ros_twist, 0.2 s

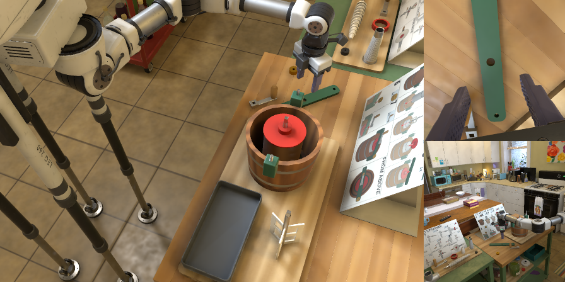R 769 264 102, 1 0 -100, 65 -76 0, 58. Camera 687 -621 987, -15 57 -81, 98 18 -5

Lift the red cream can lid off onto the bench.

twist: {linear: {x: -0.014, y: -0.073, z: 0.225}, angular: {x: 0.03, y: 0.04, z: 0.41}}
gripper: {position: 0.058}
